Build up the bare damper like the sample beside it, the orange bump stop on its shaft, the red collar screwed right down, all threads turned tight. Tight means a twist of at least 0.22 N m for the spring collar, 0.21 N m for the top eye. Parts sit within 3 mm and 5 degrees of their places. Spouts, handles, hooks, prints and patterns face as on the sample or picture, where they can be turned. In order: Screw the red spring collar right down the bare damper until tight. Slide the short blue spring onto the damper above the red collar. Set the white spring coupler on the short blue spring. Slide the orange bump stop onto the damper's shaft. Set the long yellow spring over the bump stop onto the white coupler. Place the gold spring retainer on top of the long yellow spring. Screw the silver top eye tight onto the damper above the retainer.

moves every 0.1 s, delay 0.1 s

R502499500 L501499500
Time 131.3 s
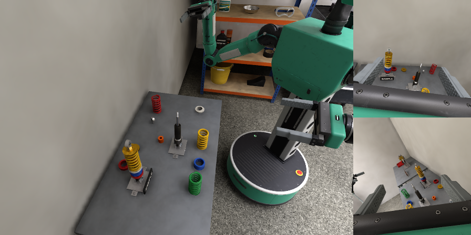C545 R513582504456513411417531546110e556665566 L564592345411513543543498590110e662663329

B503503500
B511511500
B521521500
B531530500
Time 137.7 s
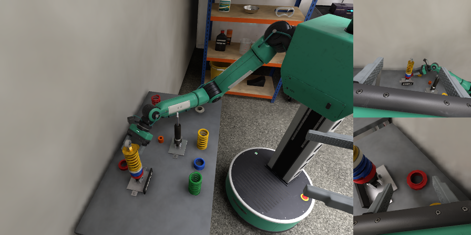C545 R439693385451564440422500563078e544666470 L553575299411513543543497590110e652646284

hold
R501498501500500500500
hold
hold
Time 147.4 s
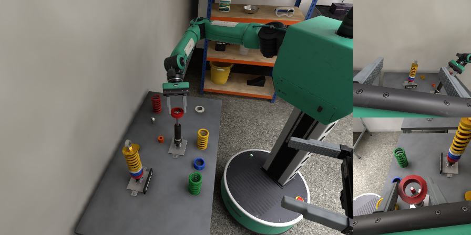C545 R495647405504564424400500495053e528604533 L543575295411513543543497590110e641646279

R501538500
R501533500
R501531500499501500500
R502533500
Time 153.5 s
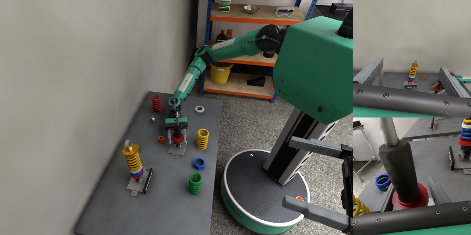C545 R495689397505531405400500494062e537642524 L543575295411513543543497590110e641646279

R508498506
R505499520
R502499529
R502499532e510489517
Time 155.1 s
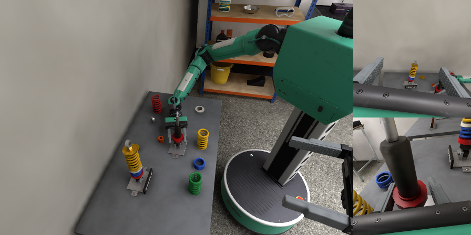C545 R495690399506531405400500494061e538641525 L543575295411513543543498590110e641646279

R507498497
R507499514
R503499526
R502499531
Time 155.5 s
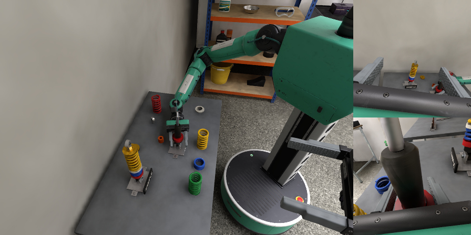C545 R496690396504531405400500495060e538642525 L543575295411513543543497590110e641646279

R501499530
R497500518
R493500503
R493500486
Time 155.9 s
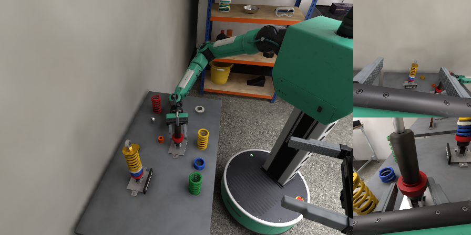C545 R495689408504531405400500495059e542638531 L543575295411513543543498590110e641646279

R497499474
R497499468
R499499470
R503499482
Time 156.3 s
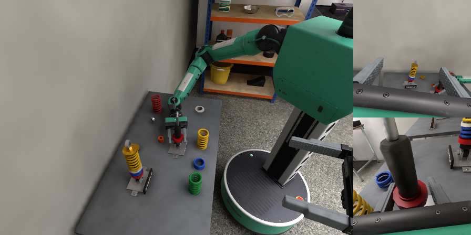C545 R495690399505531405400500494061e538642525 L543575295411513543543498590110e641646279

R507498497
R507499514
R504499526e508490516
R502499531
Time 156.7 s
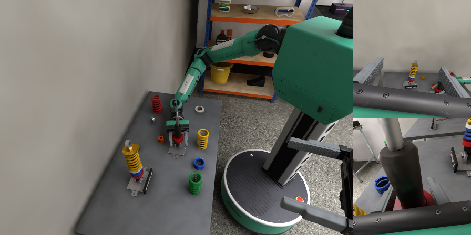C545 R496690396504531405400500495059e538642525 L543575295411513543543497590110e641646279

R501499529
R497500518
R493500504
R494500487
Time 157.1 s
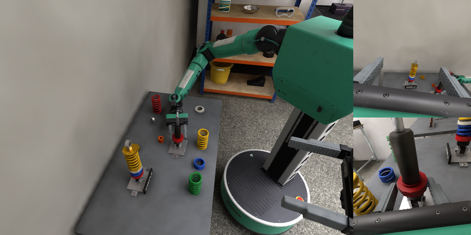C545 R494690408504531405400500495059e541639530 L543575295411513543543498590110e641646279

R497499474
R497499469
R499499471
R503499482
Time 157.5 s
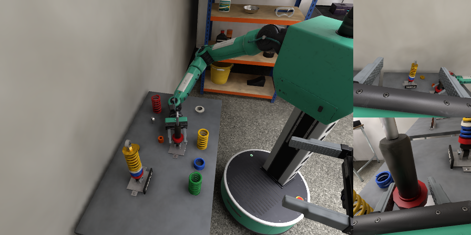C545 R495690399505531405400500494061e538642525 L543575295411513543543498590110e641646279

R507498496
R507498513
R504499526
R502499532
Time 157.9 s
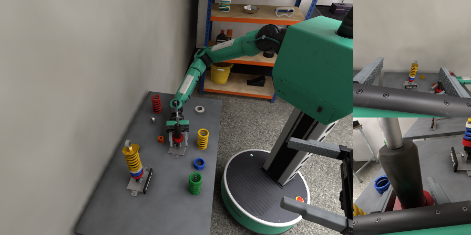C545 R496690396504531405400500495060e538642525 L543575295411513543543497590110e641646279

R501500529
R497500518
R493500504
R494499487
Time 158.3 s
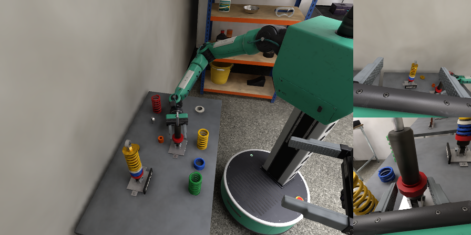C545 R495690407505531405400500495059e542639531 L543575295411513543543498590110e641646279

R497499474
R498499468
R498499471
R503499482
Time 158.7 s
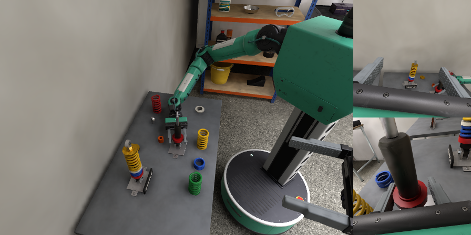C545 R495690399505531405400500494060e539643525 L543575295411513543543498590110e641646279

R507498497
R507499514e504493510
R503499526
R502499531
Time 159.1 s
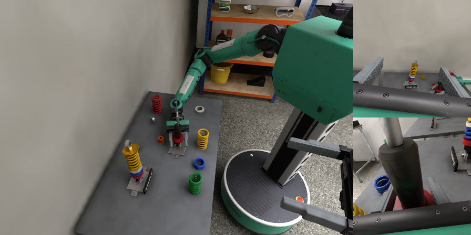C545 R496690396504531405400500495060e538642524 L543575295411513543543497590110e641646279

R501499530
R496499519
R492500505
R494500487
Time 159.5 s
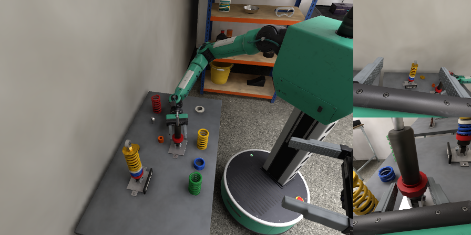C545 R495690407505531405400500495059e542639531 L543575295411513543543498590110e641646279

R497500474
R498499466
R499499466
R503498479
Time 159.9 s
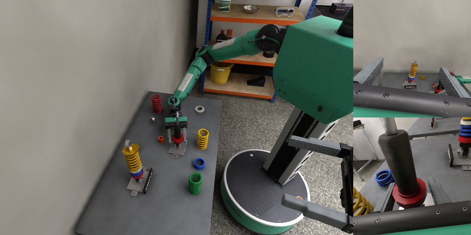C545 R494691400506531405400500494061e539642525 L543574296411513543543498590110e641646279

R507498494
R507499511
R504499524
R502499526
